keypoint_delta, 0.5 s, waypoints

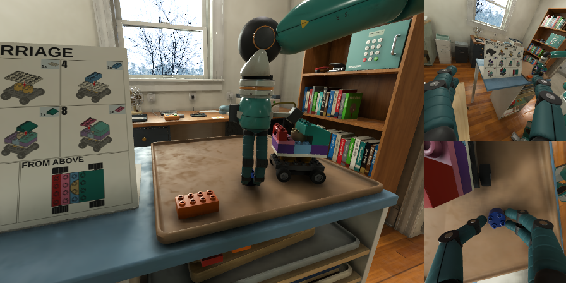R 75 171 352, -1 100 0, -8 0 -100, 32, tips 0 -24 145, 12 25 147, -12 25 147. L -543 -118 -197, 14 19 97, 97 -22 -10, 126, tips 0 75 145, 12 -74 147, -12 -74 147. Base. Head -45 17. Camera 1080, 0 29 96, 100 0 0

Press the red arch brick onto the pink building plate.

R497463498497500508497502499t500497500i500500500m500500500
